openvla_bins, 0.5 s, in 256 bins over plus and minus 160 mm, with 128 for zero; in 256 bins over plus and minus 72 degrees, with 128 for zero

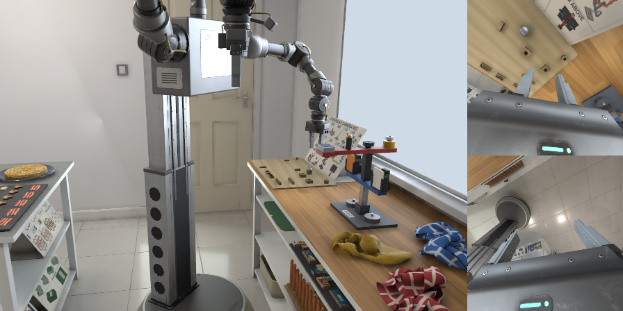R 7 -190 983, 0 97 26, -3 26 -97, 110. L 402 -44 1904, -1 96 27, 65 21 -73, 43. Base. Camera 629, 0 -97 -26

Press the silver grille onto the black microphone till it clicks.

128 128 128 128 128 128 255 124 171 205 127 129 128 99 128 128 128
